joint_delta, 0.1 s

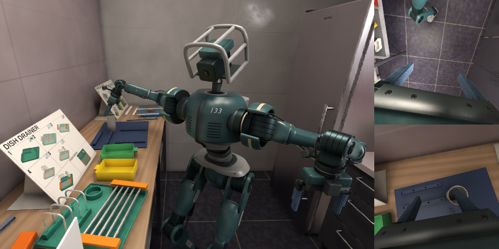R joints 105 131 -82 77 -98 78 -12, 79 -799 172, 35 -34 -88, -70 -71 0, 80. L joints 113 120 -90 133 -84 112 -131, 197 460 172, 0 0 -100, -57 82 0, 110. Torso joints 364. Base. Camera 818 452 604, -74 -57 -35, -62 79 3

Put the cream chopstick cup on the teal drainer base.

R509477515396504498408500 L500500500500500501500500 B500500500
